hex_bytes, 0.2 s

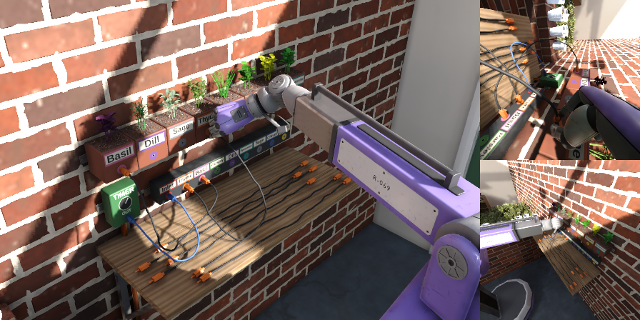R -65 617 1137, -51 65 56, -74 0 -68, 0, tips 16 37 122, 16 60 122, 7 32 69, -7 29 63, -17 31 56. Base. Camera 878, 0 53 85, 100 0 0

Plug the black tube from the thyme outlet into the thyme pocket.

7F97F6816800800800FFF80381C7F28037E77F2800800800800800800800800800800800800
